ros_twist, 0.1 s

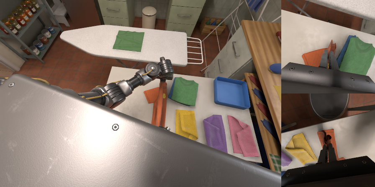R 222 -33 914, 18 2 -98, -22 98 -1, 6. L 589 49 914, 32 3 -95, 22 -98 4, 6. Base. Camera 108 24 1620, 41 16 -90, 36 -93 0

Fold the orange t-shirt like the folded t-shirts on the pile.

right_twist: {linear: {x: -0.012, y: 0.062, z: -0.063}, angular: {x: -0.05, y: 0.04, z: 0.00}}
right_gripper: {position: 0.007}
left_twist: {linear: {x: -0.011, y: 0.065, z: -0.066}, angular: {x: -0.11, y: 0.04, z: -0.03}}
left_gripper: {position: 0.008}
cmd_vel: {linear: {x: 0.000, y: 0.000}, angular: {z: 0.00}}
